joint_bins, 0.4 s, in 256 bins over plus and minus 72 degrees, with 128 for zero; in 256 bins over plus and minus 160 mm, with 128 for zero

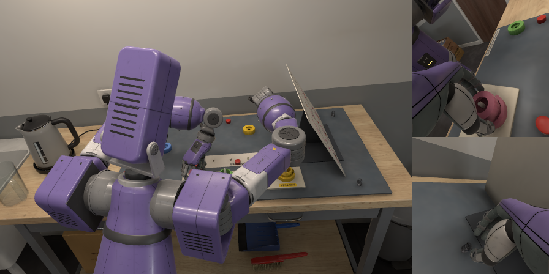R joints 118 34 -90 62 55 -76 73, 704 -289 68, 1 0 -100, 77 -64 1, 24, tips 15 27 124, 24 66 125, 6 66 125, -10 40 66. L joints 130 5 -106 85 130 -102 -134, 387 -12 66, 0 0 -100, 86 -51 0, 57, tips 15 -11 125, 23 -83 125, 6 -83 125, -10 -41 60. Torso joints 407. Base. Camera -382 -394 855, 74 31 -59, 30 -95 -12

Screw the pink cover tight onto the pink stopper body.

128 128 128 128 128 128 128 64 128 128 128 128 128 128 128 128 128 128 128 128 127 149 128 139 140 162 184 153 128 128 128 128 128 128 128 128 128 128 129 131 129 128 128 128
